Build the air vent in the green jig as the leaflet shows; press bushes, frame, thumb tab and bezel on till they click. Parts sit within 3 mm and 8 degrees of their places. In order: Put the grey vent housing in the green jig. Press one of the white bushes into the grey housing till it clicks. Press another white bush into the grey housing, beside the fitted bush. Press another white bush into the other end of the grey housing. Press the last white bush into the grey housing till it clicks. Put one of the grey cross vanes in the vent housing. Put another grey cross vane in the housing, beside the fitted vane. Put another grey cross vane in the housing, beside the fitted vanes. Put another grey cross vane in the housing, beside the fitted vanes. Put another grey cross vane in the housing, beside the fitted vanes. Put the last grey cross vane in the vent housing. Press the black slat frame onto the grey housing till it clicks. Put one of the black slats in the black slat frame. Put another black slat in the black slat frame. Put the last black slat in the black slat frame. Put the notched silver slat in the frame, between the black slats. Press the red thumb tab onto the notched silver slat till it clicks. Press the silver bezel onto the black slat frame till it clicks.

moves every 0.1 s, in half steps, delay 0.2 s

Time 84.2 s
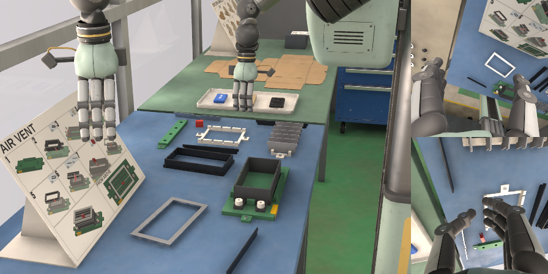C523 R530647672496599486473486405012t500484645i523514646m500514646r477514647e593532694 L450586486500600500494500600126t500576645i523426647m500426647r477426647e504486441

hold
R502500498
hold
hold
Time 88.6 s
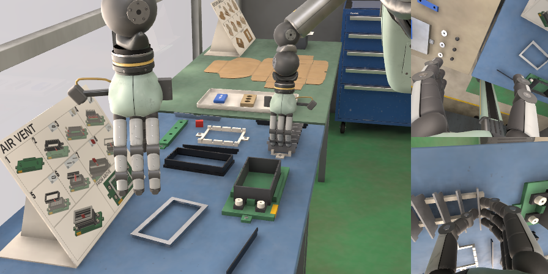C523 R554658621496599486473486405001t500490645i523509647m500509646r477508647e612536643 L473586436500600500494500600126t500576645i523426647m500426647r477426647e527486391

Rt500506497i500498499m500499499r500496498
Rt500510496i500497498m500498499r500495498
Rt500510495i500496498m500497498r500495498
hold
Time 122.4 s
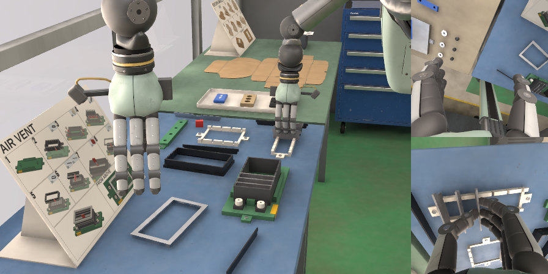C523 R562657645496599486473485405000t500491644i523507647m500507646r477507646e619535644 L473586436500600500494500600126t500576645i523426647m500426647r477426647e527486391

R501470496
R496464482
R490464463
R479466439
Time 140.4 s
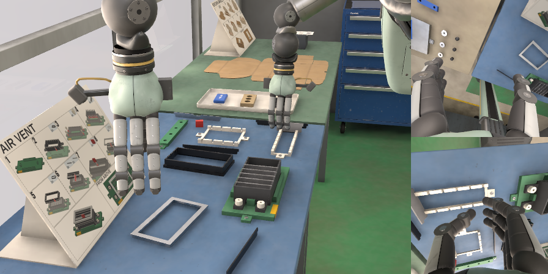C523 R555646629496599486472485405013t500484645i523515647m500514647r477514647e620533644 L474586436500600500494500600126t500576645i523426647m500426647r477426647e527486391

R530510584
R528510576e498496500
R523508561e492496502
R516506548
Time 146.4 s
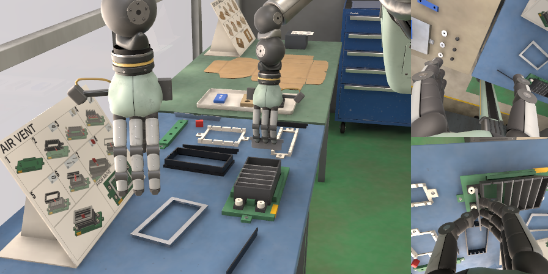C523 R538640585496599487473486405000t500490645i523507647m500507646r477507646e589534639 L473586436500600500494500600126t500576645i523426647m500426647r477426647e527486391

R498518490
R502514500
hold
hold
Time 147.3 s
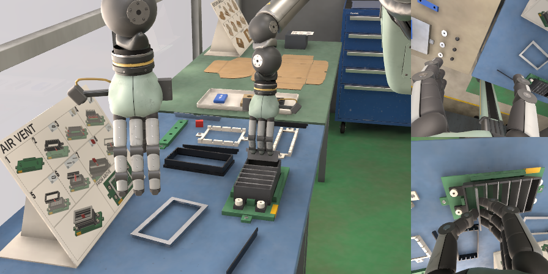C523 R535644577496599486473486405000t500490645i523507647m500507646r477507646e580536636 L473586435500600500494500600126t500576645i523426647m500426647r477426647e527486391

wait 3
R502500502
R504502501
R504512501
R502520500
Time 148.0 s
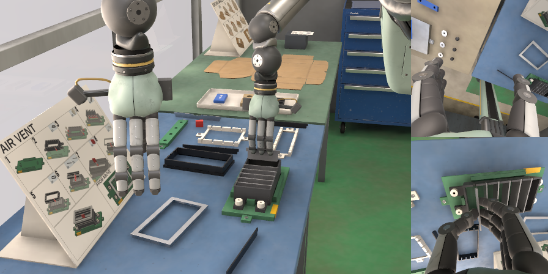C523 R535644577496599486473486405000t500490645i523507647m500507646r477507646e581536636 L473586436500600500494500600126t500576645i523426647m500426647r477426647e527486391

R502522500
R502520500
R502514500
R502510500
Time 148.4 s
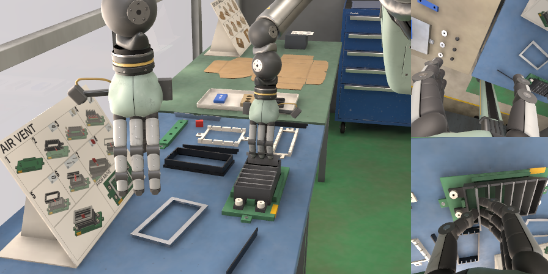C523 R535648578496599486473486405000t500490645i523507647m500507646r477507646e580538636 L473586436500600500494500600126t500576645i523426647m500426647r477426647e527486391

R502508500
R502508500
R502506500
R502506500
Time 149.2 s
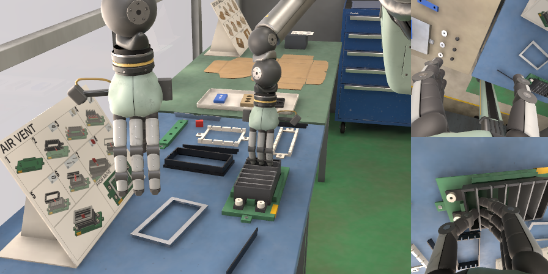C523 R535652577496599486473486405000t500491644i523507647m500507646r477507646e579541635 L473586436500600500494500600126t500576645i523426647m500426647r477426647e527486391

Rt500506497i500496498m500498499r500497499
R502498502t500502500i500499500m500499500r500499500
Rt500499500i500501500m500501500r500501500
hold
Rt500499500i500501500m500501500r500501500
R502498500t500498500i500501500m500501500r500501500
R502490500t500496500i500503500m500503500r500503500
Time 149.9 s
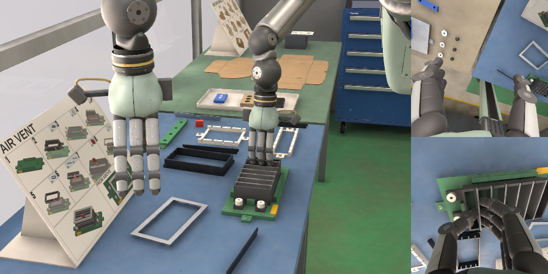C523 R535652578496599486473486405001t500490645i523508647m500508647r477508647e579541635 L473586435500600500494500600126t500576645i523426647m500426647r477426647e527486391

R502482500t500493500i500506499m500505499r500505499
R502474500t500494500i500505500m500505500r500505500
R502468502t500497500
R502470500
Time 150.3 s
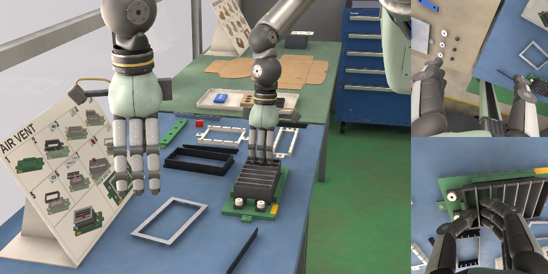C523 R535650577496599486473486405006t500487645i523511647m500511646r477511647e580540635 L473586436500600500494500600126t500576645i523426647m500426647r477426647e527486391

R502476500
R502486500
hold
hold
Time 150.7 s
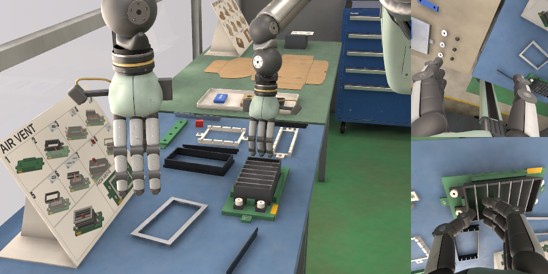C523 R535644578496599486473486405013t500484645i523514647m500514647r477514647e581537636 L473586436500600500494500600126t500576645i523426647m500426647r477426647e527486391

R496498503t500498500i500502500m500502500r500502500
R491496506502500500500t500495500i500506500m500506500r500506500
R484496512502502502500t500492500i500509500m500509500r500509500e484492491
R479498515502502500500t500489500i500511500m500511500r500511500
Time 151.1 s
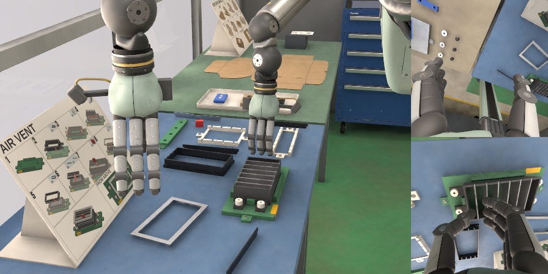C523 R535644578496599486473486405013t500483645i523514647m500514647r477514647e581537636 L473586436500600500494500600126t500576645i523426647m500426647r477426647e527486391

R469500519504502499500t500488500i500512500m500511500r500511500
R464504522504502499500t500488500i500512500m500512500r500512500
R459506527504504499500t500488500i500512500m500512500r500512500
R455508528506504499500t500488500i500511500m500512500r500512500
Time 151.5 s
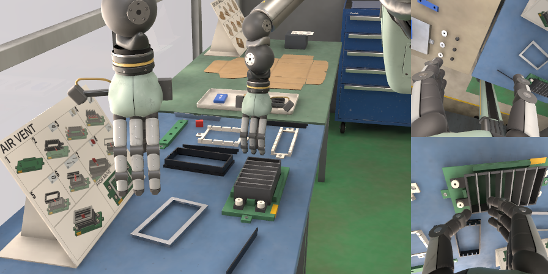C523 R529644581496599488472488405035t500473645i523526647m500526647r477526647e578535635 L473586436500600500494500600126t500576645i523426647m500426647r477426647e527486391

R451508529506502499500t500487500i500512500m500512500r500512500
R447508531506504499500t500487500i500512500m500512500r500512500
R449510531506504499500t500487500i500512500m500512500r500512500
R451510531506504499500t500487500i500512500m500511500r500511500e460500474
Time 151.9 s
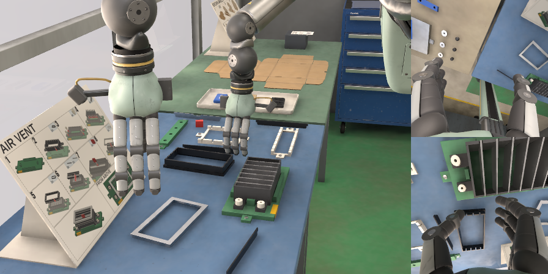C523 R519646587497600492469491405062t500460645i523539647m500540647r477540647e572536632 L473586436500600500494500600126t500576645i523426647m500426647r477426647e527486391

R453510530506504499500t500487500i500511500m500511500r500511500
R455508528t500487500i500511500m500511500r500511500
R460510525504502499500t500490500i500509500m500509500r500509500
R462510524506502499500i500506499r500506499
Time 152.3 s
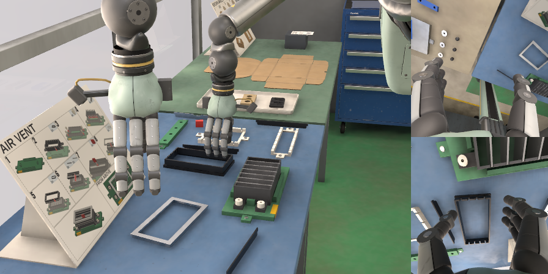C523 R508648595498600496466496406091t500445645i523554647m500554647r477554647e565536627 L473586435500600500494500600126t500576645i523426647m500426647r477426647e527487391

R470508521
R473506518504502501500
R479506515
R484504512502502500500
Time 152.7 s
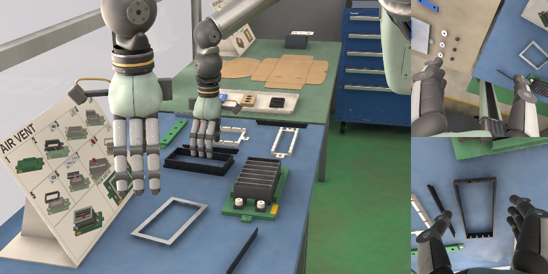C523 R499650600500600499465499406108t500437645i523563647m500562647r477563647e559538622 L473586435500600500494500600126t500576645i523426647m500426647r477426647e528487391

R489504506
R493502506
hold
hold
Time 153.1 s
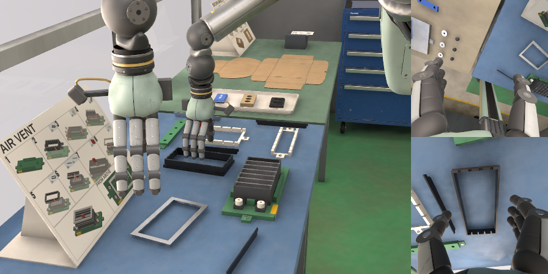C523 R495651602500600500464500407109t500436645i523563646m500562647r477563646e556539619 L473586435500600500494500600126t500576645i523426647m500426647r477426647e528487391

hold
R496510501
R489522504
R490532502502500500500
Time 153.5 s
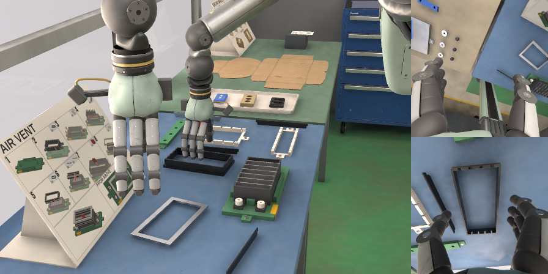C523 R494652603500600501464500407109t500435645i523563646m500562647r477563646e555539619 L473586435500600500494500600126t500576645i523426647m500426647r477426647e528487391

R496534501
R500530500
R502520502
R504510501
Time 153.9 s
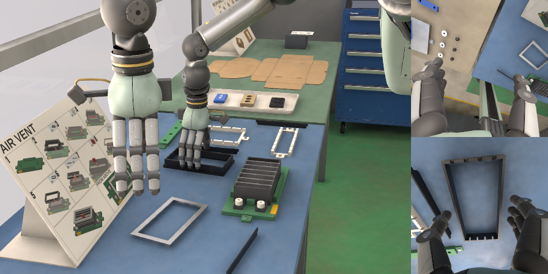C523 R492658603500600501464501407109t500435645i523563646m500562647r477563646e553544615 L473586435500600500494500600126t500576645i523426647m500426647r477426647e528487391

hold
R502498500
hold
Rt500502499i500498500r500498500
Rt500506499i500494500m500496499r500494500
Rt500509500i500491500m500493499r500491500
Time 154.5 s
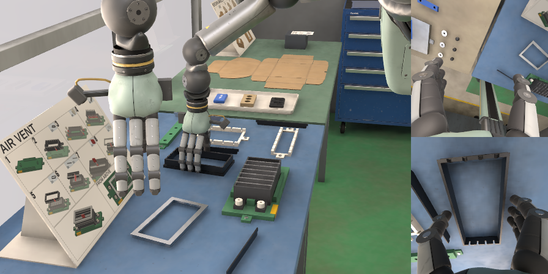C523 R492661604500600502464501407109t500436645i523563646m500562647r477563646e552546614 L473586435500600500494500600126t500576645i523426647m500426647r477426647e528487391

Rt500510500i500489500m500490499r500489500
Rt500508500i500489500m500490500r500489500
Rt500507500i500494500m500494500r500494500
Rt500494500i500500501m500494500r500500501
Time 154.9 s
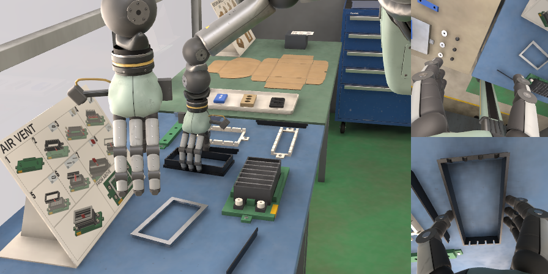C523 R492661603500600502464501407092t500444645i523553646m500554646r477553646e552546614 L473586435500600500494500600126t500576645i523426647m500426647r477426647e528487391

Rt500509502i500493501m500493501r500493501
Rt500526500i500485500m500486500r500485500
Rt500540496i500479499m500482500r500479499
Rm500482499
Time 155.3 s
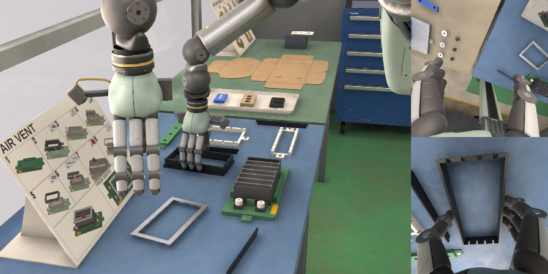C523 R492661603500600502464501407088t500444645i523549647m500549647r477549647e552546614 L473586435500600500494500600126t500576645i523426647m500426647r477426647e528487391

Rt500541493i500477497m500478498r500476497
R502496500
R502486500
R504470499e499478504
R511452494500492500500
R518440486500482500500
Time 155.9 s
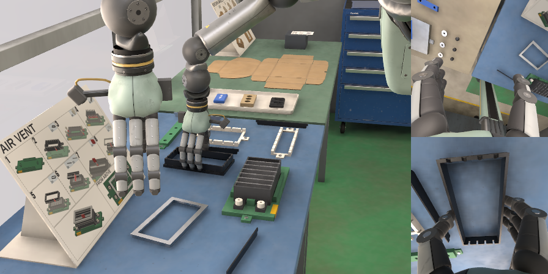C523 R492660603500600502464501407086t500446645i523549647m500549646r477549647e552545615 L473586435500600500494500600126t500576645i523426647m500426647r477426647e528487391

R529436473500468500500
R541440461500456500500
R548452455500448500500
R549464453500444498500
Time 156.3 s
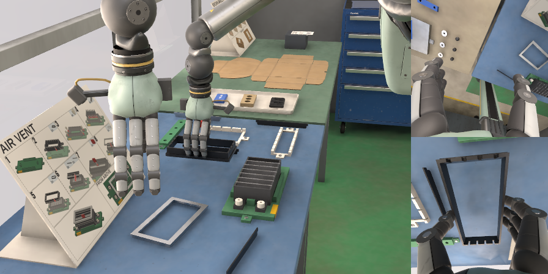C523 R495648600499600501477501403085t500446645i523549647m500549646r477549647e555536619 L473586435500600500494500600126t500576645i523426647m500426647r477426647e528487391

R553472450500440498500e503470505
R551478451500442500500e503472504
R551484451500444500500
R553490448500442498500
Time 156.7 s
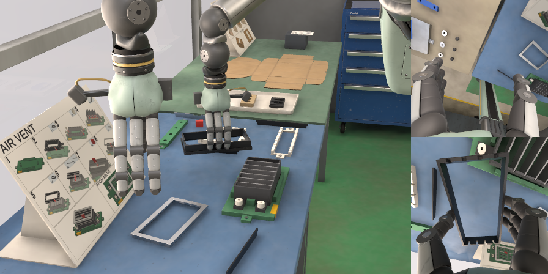C523 R505640589499600501519501402085t500446645i523549647m500549646r477549647e559529623 L473586435500600500494500600126t500576645i523426647m500426647r477426647e527486391

R551492449500440498500
R549498451500442498500
R551502451500442500500e485496485
R551506451498444500500e482496481
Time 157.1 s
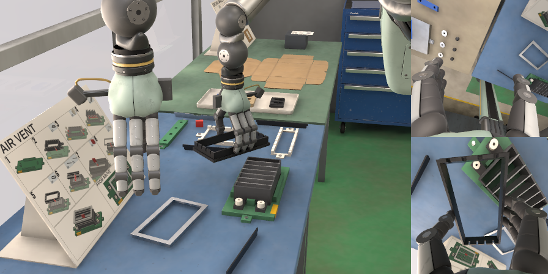C523 R516638578499600501560501420085t500446645i523549647m500549646r477549647e559526623 L473586435500600500494500600126t500576645i523426647m500426647r477426647e527486391

R546510456498448498500
R543516460500454498500
R534522468500464500500
R524524477500474500500
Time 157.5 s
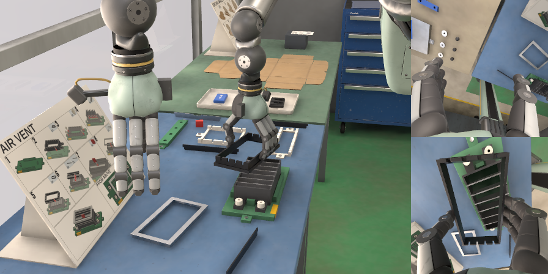C523 R526639567499600501588501452085t500446645i523549647m500549646r477549647e555525620 L473586435500600500494500600126t500576645i523426647m500426647r477426647e527486391

R516522487500484500500
R507520496
R504512501
hold
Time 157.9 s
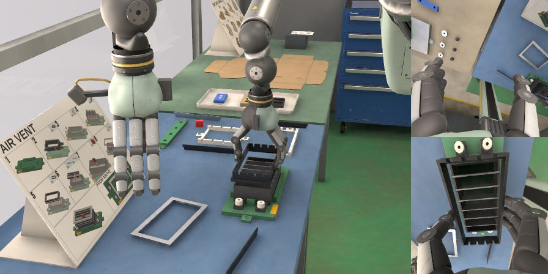C523 R531645561500600501596501472085t500446645i523549647m500549646r477549647e552528616 L473586435500600500494500600126t500576645i523426647m500426647r477426647e527486391

hold
R500500502498500500500
hold
R503502504
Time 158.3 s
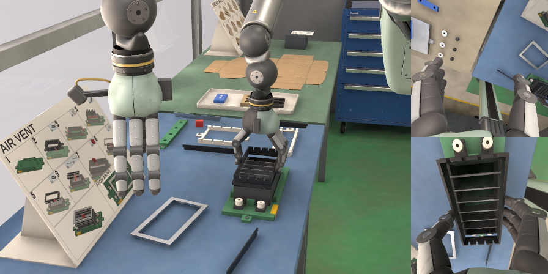C523 R531646561500600501596501472085t500446645i523549647m500549646r477549647e552530616 L473586435500600500494500600126t500576645i523426647m500426647r477426647e527486391

R502504502
R502508502
R502508502
R504506501
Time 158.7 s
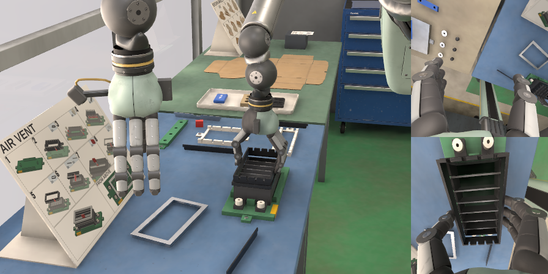C523 R531647561500600500596500472085t500446645i523549647m500549646r477549647e552530617 L473586435500600500494500600126t500576645i523426647m500426647r477426647e527486391

R502506500
hold
hold
R502504502
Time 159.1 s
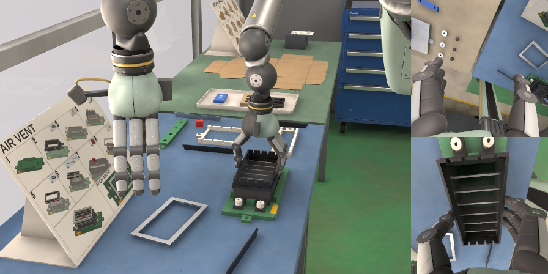C523 R531649561500600500596501472085t500446645i523549646m500549646r477549647e552531616 L473586435500600500494500600126t500576645i523426647m500426647r477426647e527486391

R502508502
R502512502
R502514502e502520500
R502518502i500477498m500477498e504528501
R502520502e505528503
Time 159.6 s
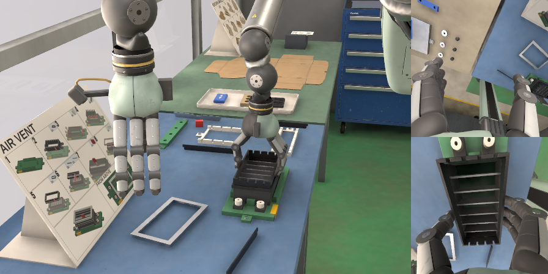C523 R531649561499600500596501472085t500446645i523549646m500549646r477549646e552532616 L474586435500600500494500600126t500576645i523426647m500426647r477426647e527486391

R502520502
R502520500t500539495r500477498
hold
hold
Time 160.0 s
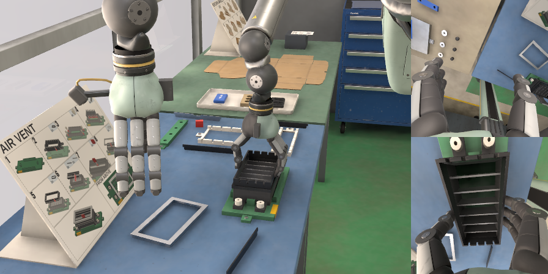C523 R531650561499600500596501472085t500445644i523548646m500549646r477549646e553535618 L474586435500600500494500600126t500576645i523426647m500426647r477426647e527487391

R500514502
R502508502t500538496i500478499m500478499r500478499
R502502502
R500498500
R502494500
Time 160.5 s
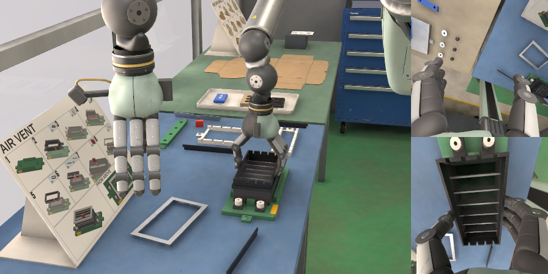C523 R531649561499600500596501472085t500445644i523548646m500548646r477549646e553535618 L473586435500600500494500600126t500576645i523426647m500426647r477426647e527487391

R502492500t500539495i500477498m500477498r500477498
hold
R502494500
R502494502
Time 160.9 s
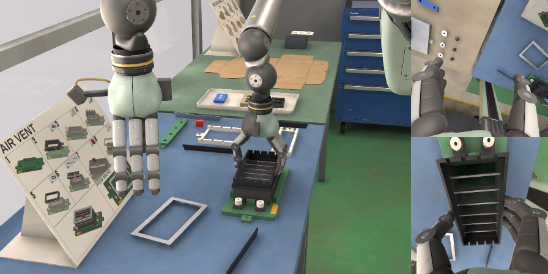C523 R531649561500600500596500472086t500445644i523548646m500548646r477549646e553534618 L473586435500600500494500600126t500576645i523426647m500426647r477426647e528487391

hold
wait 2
R502500500
R502504500
R502504500
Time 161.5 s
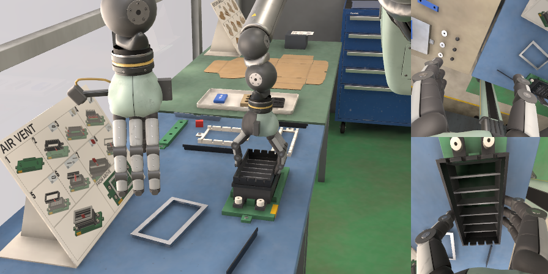C523 R531648561500600500596500472085t500445644i523548646m500548646r477549646e554534618 L473586435500600500494500600126t500576645i523426647m500426647r477426647e528487391

R502502502
hold
hold
hold
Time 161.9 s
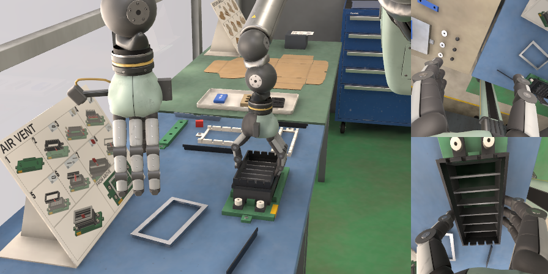C523 R531649561500600500596500472085t500445644i523548646m500548646r477549646e553534618 L473586435500600500494500600126t500576645i523426647m500426647r477426647e528487391

hold
R502500502
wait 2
Rt500521500i500488500m500488500r500488500
R502502502t500501500i500500501m500500501r500500501
Rt500499500i500501500m500501500r500501500
hold
Rt500499500i500501500m500501500r500500499
R502500502r500501500
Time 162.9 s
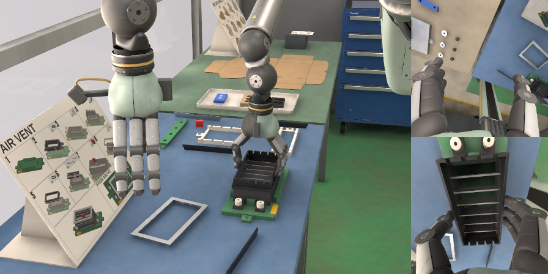C523 R531649561500600500596500472089t500443644i523550647m500550647r477550647e553535618 L473586435500600500494500600126t500576645i523426647m500426647r477426647e527487391

R502498502t500496500i500504500m500504500r500505500
R502494502t500494500i500507500m500507500r500509500
R502486502t500493500i500509500m500509500r500509500
R502476500t500496501
R502464500t500499501
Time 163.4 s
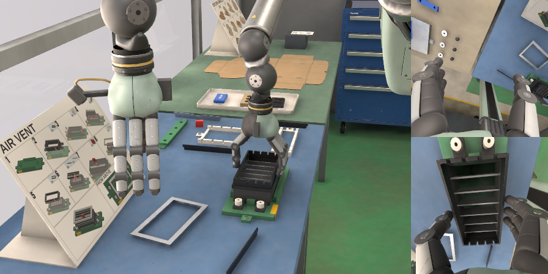C523 R531649562500600500596500472099t500439644i523556647m500556647r477557646e554534618 L473586435500600500494500600126t500576645i523426647m500426647r477426647e527487391

R504458499
R502462502
R502472502
R502484502
